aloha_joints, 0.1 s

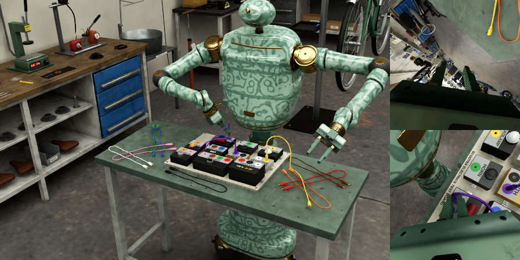R joints 64 43 -89 123 -112 75 100, 259 -60 943, -36 45 -82, 74 67 3, 10. L joints 47 94 -71 111 -37 -3 -26, 486 443 1046, 85 -26 -45, 2 88 -48, 40. Torso joints 394. Base. Camera 1938 888 1877, -75 -51 -43, -54 84 -5
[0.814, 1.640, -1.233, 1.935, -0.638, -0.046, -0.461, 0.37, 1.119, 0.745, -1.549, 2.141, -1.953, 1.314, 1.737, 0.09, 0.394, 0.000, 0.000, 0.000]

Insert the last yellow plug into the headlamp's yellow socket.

[0.507, 1.619, -0.946, 1.929, -0.297, -0.098, -0.797, 0.37, 1.112, 0.743, -1.554, 2.136, -1.957, 1.309, 1.735, 0.00, 0.396, 0.000, 0.000, 0.000]
